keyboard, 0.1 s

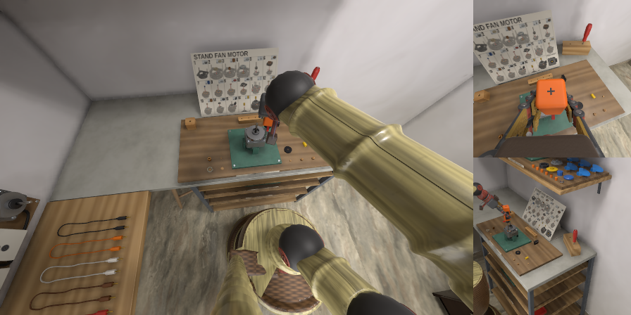R 119 402 393, 10 77 63, 99 1 -17, 41. Camera 677, 0 88 48, 100 0 0

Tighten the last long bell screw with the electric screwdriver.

> x11
